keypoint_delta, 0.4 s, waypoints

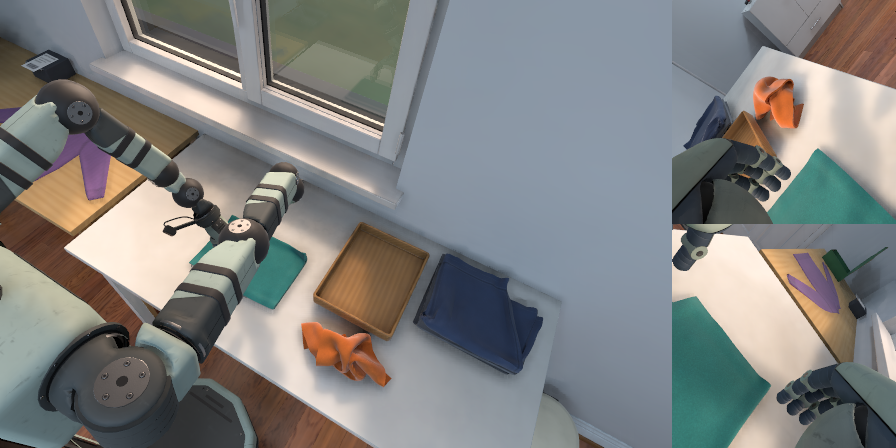R -149 882 672, 3 100 4, -87 0 50, 61, tips 12 3 104, 18 76 106, 3 76 105, -11 77 102. L -222 880 542, -1 100 1, -87 -1 49, 61, tips 12 -3 105, 18 -76 105, 3 -76 105, -11 -77 102. Base. Camera 1028, 5 80 60, 100 -7 0

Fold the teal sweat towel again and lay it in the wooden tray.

R499597502502500497495499502t500500500i500500500m500501500r500500500 L497598500495501502503501497t500500500i500500500m500500500r500500500
